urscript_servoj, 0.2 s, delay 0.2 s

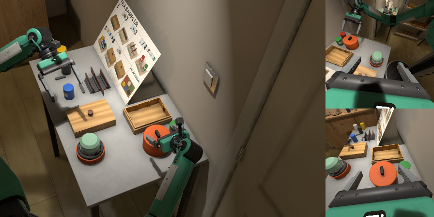R joints 45 26 -27 80 -95 76 -52, 717 -134 136, 20 82 -54, 97 -23 0, 108. L joints 43 45 -21 112 -70 89 -41, 509 184 272, -8 -82 -57, -100 10 0, 110. Torso joints 628. Camera 2 -720 1418, 48 41 -78, 72 -69 9
servoj([0.7886, 0.4482, -0.4662, 1.3986, -1.6495, 1.3348, -0.9093]) # right
rq_move(6) # right
servoj([0.7541, 0.7886, -0.3686, 1.9593, -1.2203, 1.5544, -0.7196]) # left
rq_move(0) # left
set_torso([0.628])

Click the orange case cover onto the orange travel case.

servoj([0.7824, 0.4321, -0.4785, 1.3849, -1.6691, 1.3091, -0.9100]) # right
rq_move(98) # right
servoj([0.7544, 0.7882, -0.3688, 1.9583, -1.2202, 1.5547, -0.7200]) # left
